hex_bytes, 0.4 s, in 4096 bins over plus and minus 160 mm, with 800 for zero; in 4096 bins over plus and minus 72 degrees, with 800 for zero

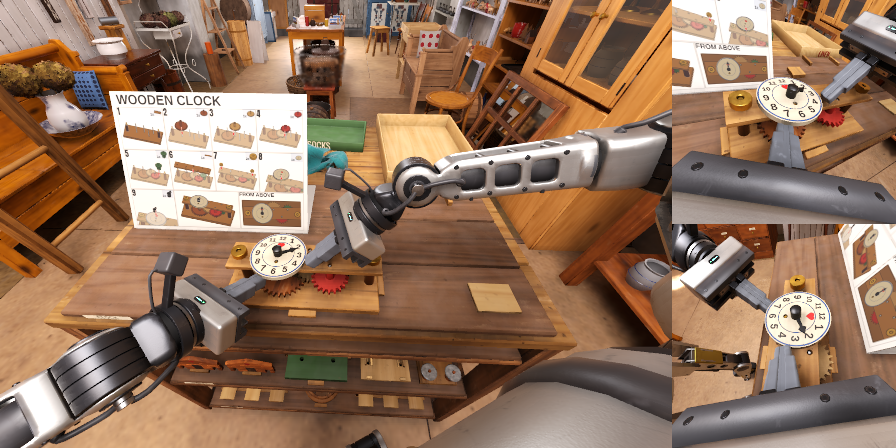R -38 354 271, -71 69 -12, -18 -2 98, 0. L -133 376 239, 46 45 76, 85 0 -52, 0. Base. Head -23 45. Camera 466, 0 71 71, 100 0 0

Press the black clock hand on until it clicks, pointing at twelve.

800800800800800800FFF80A7FC7FC800800800FFF800800800800800
